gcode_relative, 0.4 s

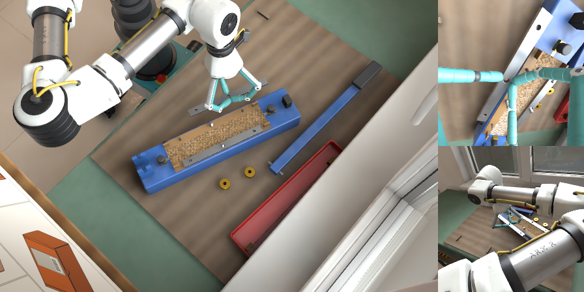R 506 -183 79, 17 -11 -98, 83 -52 20, 11, tips 0 -21 167, 6 5 168, -5 6 168. Base. Camera 818 -594 1136, -24 27 -93, 82 57 -5

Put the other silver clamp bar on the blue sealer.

G91 G1 X1.4 Y-50.8 Z-2.5 A0.2 B0.3 C1.4 S0.0
